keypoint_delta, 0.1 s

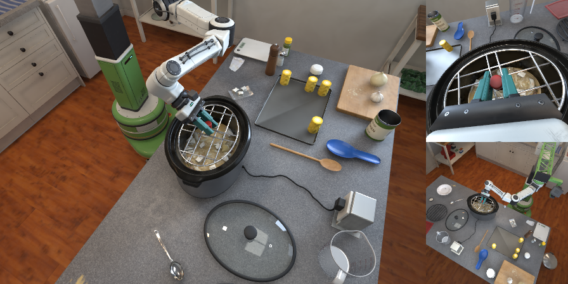R -23 657 520, 70 64 -33, -43 0 -90, 24. Base. Camera 886, -2 82 57, 100 3 0

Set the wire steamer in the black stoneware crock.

R500531501494500488503500509 B500500500
